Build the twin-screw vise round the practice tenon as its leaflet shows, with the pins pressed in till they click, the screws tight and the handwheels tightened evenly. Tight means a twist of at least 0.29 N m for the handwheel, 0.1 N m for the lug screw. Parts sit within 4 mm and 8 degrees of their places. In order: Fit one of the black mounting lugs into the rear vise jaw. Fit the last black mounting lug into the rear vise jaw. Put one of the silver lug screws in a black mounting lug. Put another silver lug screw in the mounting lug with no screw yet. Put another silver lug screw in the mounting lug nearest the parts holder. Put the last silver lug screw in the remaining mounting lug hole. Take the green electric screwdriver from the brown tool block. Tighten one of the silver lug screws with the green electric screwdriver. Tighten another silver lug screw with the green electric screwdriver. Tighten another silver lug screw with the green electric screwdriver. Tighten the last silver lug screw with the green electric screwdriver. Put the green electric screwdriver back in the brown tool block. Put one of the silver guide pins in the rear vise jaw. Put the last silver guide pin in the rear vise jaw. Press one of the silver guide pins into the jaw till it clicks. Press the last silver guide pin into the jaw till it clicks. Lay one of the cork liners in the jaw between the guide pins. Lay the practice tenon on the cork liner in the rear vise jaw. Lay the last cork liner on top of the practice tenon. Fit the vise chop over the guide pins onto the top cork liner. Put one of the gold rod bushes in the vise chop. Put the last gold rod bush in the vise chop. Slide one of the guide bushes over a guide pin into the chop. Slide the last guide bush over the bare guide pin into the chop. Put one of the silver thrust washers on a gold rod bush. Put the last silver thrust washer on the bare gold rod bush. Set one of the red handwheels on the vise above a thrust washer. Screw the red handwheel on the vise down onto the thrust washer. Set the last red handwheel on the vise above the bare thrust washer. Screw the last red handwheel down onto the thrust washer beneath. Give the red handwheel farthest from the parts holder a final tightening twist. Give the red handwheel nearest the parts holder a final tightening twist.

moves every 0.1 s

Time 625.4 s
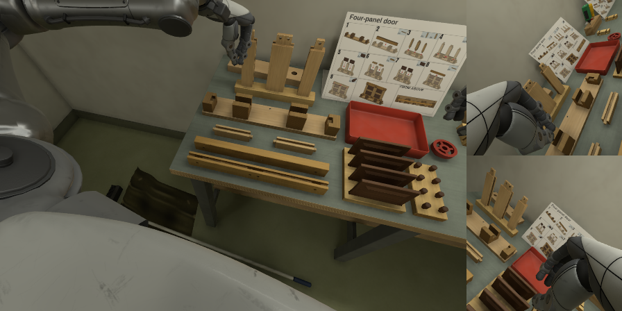C556 R598585334499600500501500600020t515532635i525569636m506569635r489544571e649548236 L486585377500600500435500424000t518455634i526445635m506447635r489455565e383545337 E521556

E331454
E325453
E325453
E333455
E347459
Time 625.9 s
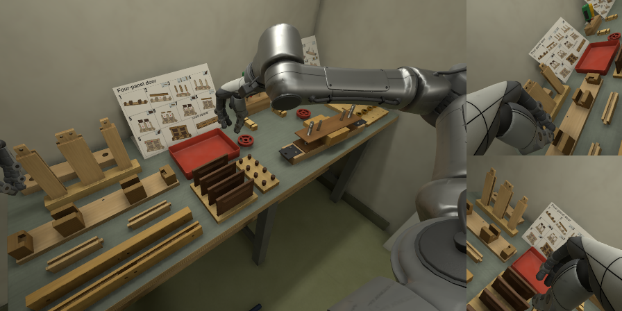C542 R483589374500600499423500564020t515532635i525569636m506569635r489544571e591553352 L379589314500600500518500402000t518455634i526445635m506447635r489455565e345550208 E470542

E368464
E395472
E426480
hold
hold
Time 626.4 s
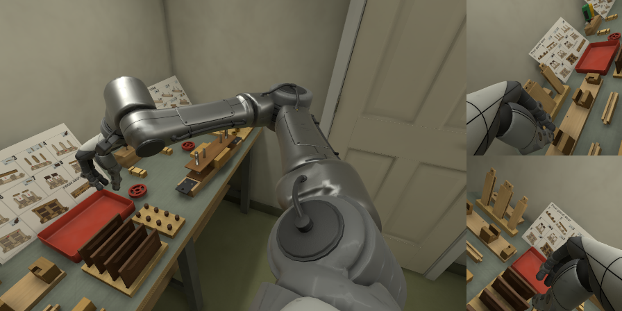C535 R421592352500600499403500523020t515532635i525569636m506569635r489544571e527555380 L355592251500600500560500420000t518455634i526445635m506447635r489455565e371552142 E444535

hold
hold
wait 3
B500500501
B500501505
B501503513
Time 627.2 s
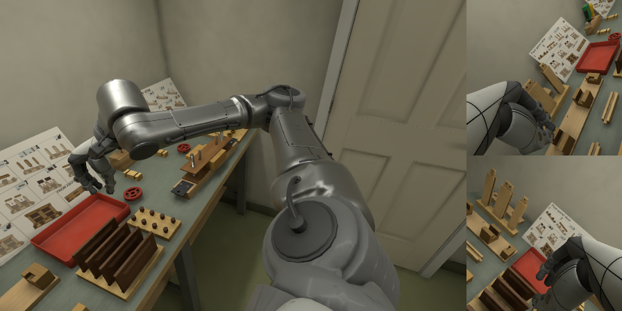C535 R419592351500600499402500521020t515532635i525569636m506569635r489544571e525555380 L355592250500600500561500421000t518455634i526445635m506447635r489455565e372552140 E443534

B502505522
B502507530
B503509538
B503511547
B504513554
